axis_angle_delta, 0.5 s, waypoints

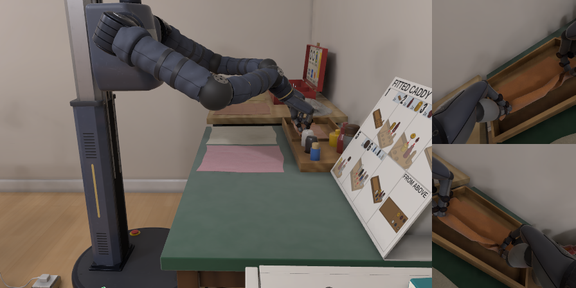R 618 8 797, -1 12 -99, 100 5 0, 0, tips 18 50 122, 18 64 124, 6 45 62, -10 43 56, -22 42 51. L 617 185 799, 1 -12 -99, -100 -5 0, 0, tips 14 -45 125, 23 -46 124, 6 -57 127, -11 -43 56, -22 -42 51. Base. Camera 453 -1313 1150, -10 95 -29, 100 9 -3

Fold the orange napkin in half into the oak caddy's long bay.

right position: 1.2 0.3 0.0; rotation: 0.04 -0.02 1.00 4.8; thumb: 0.0 1.8 -1.0; index: 0.1 -2.0 -0.8; middle: 0.0 -0.1 0.0; ring: 0.0 0.0 0.0; little: 0.1 -0.1 0.1
left position: -0.2 0.4 0.0; rotation: -0.01 0.01 1.00 4.9; thumb: 0.4 -2.3 -1.0; index: -0.3 0.8 -0.4; middle: -0.1 1.6 -0.8; ring: 0.1 0.0 -0.1; little: 0.1 0.0 0.0
base: 0.0 0.0 -0.1
